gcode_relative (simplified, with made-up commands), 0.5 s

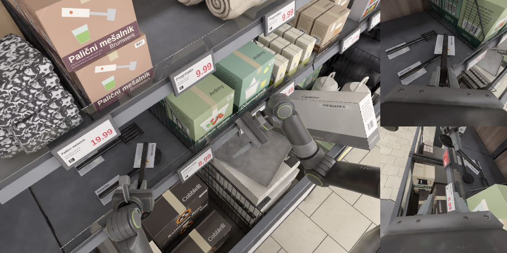R 573 -52 1247, 25 75 -61, 93 0 38, 50. L 678 245 1227, 60 -49 -63, -65 -76 -3, 17. Camera 271 322 2039, 47 -34 -81, -65 -76 -6

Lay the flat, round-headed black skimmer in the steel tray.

T2 G91 G1 X-79.3 Y-37.7 Z2.8 A3.3 B-1.9 C-20.1 S0.0
